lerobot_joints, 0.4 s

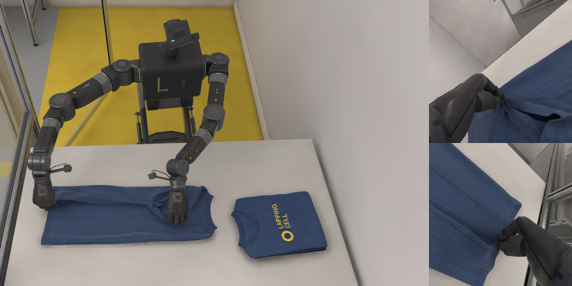R joints 100 58 -85 47 88 -73 -4, 593 -562 832, -30 4 -95, 95 -12 -30, 0, tips 14 46 124, 23 52 126, 4 53 126, -13 47 121, -27 49 109. L joints 97 -12 -89 31 51 -50 49, 760 -90 839, 22 -3 -97, -97 12 -22, 0, tips 13 -49 124, 21 -49 125, 4 -54 127, -13 -47 122, -28 -49 110. Torso joints 168. Base. Camera 1713 -242 2465, -62 19 -76, 20 98 8
{"right_j1.pos": 100.2, "right_j2.pos": 57.8, "right_j3.pos": -85.3, "right_j4.pos": 46.6, "right_j5.pos": 88.1, "right_j6.pos": -73.2, "right_j7.pos": -4.0, "right_grip.pos": 0, "right_thumb_x.pos": 14.1, "right_thumb_y.pos": 45.8, "right_thumb_z.pos": 124.1, "right_index_x.pos": 23.5, "right_index_y.pos": 52.2, "right_index_z.pos": 126.3, "right_middle_x.pos": 3.5, "right_middle_y.pos": 52.7, "right_middle_z.pos": 125.7, "right_ring_x.pos": -12.7, "right_ring_y.pos": 46.7, "right_ring_z.pos": 121.2, "right_little_x.pos": -27.2, "right_little_y.pos": 49.2, "right_little_z.pos": 109.3, "left_j1.pos": 97.2, "left_j2.pos": -11.6, "left_j3.pos": -88.5, "left_j4.pos": 31.2, "left_j5.pos": 51.0, "left_j6.pos": -49.7, "left_j7.pos": 49.5, "left_grip.pos": 0, "left_thumb_x.pos": 12.6, "left_thumb_y.pos": -49.1, "left_thumb_z.pos": 123.7, "left_index_x.pos": 21.1, "left_index_y.pos": -49.3, "left_index_z.pos": 125.3, "left_middle_x.pos": 4.5, "left_middle_y.pos": -54.3, "left_middle_z.pos": 126.7, "left_ring_x.pos": -12.7, "left_ring_y.pos": -46.9, "left_ring_z.pos": 121.7, "left_little_x.pos": -28.0, "left_little_y.pos": -49.1, "left_little_z.pos": 109.6, "t1.pos": 168.3, "forward.pos": 0.0, "left.pos": 0.0, "turn_left.pos": 0.0}

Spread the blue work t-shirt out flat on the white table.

{"right_j1.pos": 100.8, "right_j2.pos": 53.4, "right_j3.pos": -85.5, "right_j4.pos": 38.9, "right_j5.pos": 88.2, "right_j6.pos": -75.9, "right_j7.pos": -7.3, "right_grip.pos": 0, "right_thumb_x.pos": 19.2, "right_thumb_y.pos": 78.1, "right_thumb_z.pos": 105.9, "right_index_x.pos": 18.6, "right_index_y.pos": 31.8, "right_index_z.pos": 117.0, "right_middle_x.pos": 5.0, "right_middle_y.pos": 42.3, "right_middle_z.pos": 119.9, "right_ring_x.pos": -12.7, "right_ring_y.pos": 46.7, "right_ring_z.pos": 121.2, "right_little_x.pos": -27.1, "right_little_y.pos": 49.2, "right_little_z.pos": 109.3, "left_j1.pos": 97.2, "left_j2.pos": -11.7, "left_j3.pos": -88.5, "left_j4.pos": 31.0, "left_j5.pos": 51.1, "left_j6.pos": -49.7, "left_j7.pos": 49.5, "left_grip.pos": 0, "left_thumb_x.pos": 19.6, "left_thumb_y.pos": -82.5, "left_thumb_z.pos": 106.1, "left_index_x.pos": 19.0, "left_index_y.pos": -29.7, "left_index_z.pos": 116.1, "left_middle_x.pos": 4.5, "left_middle_y.pos": -40.9, "left_middle_z.pos": 120.3, "left_ring_x.pos": -12.6, "left_ring_y.pos": -46.4, "left_ring_z.pos": 121.7, "left_little_x.pos": -27.9, "left_little_y.pos": -49.1, "left_little_z.pos": 109.6, "t1.pos": 168.3, "forward.pos": 0.0, "left.pos": 0.0, "turn_left.pos": 0.0}
